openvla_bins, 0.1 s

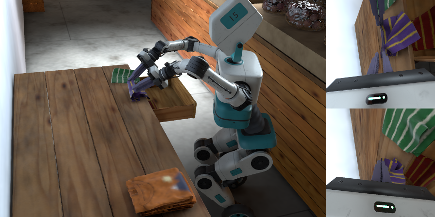R -182 -161 2123, -66 74 -14, 53 59 60, 3. L -146 -105 2012, -84 40 37, 54 59 60, 14. Base. Camera 1864, 6 -84 -53

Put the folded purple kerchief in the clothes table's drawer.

128 128 128 128 128 128 12 127 128 128 128 128 128 27 128 128 128
